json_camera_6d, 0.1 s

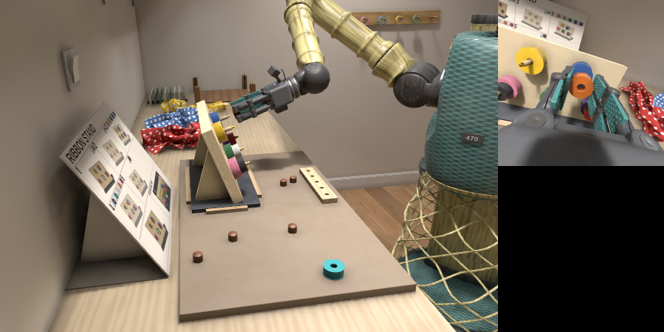R -26 -158 1116, -92 39 -1, -16 -37 92, 36. Base. Camera 1262, -2 -93 -37
{"arm": {"position": [-0.026, -0.158, 1.116], "rotation": [-0.357, -0.844, -0.400, -0.162, -0.366, 0.917], "gripper": 0.036}, "base": [0.000, 0.000, 0.000]}

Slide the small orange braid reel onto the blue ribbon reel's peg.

{"arm": {"position": [-0.028, -0.157, 1.116], "rotation": [-0.354, -0.845, -0.402, -0.161, -0.368, 0.916], "gripper": 0.026}, "base": [0.000, 0.000, 0.000]}
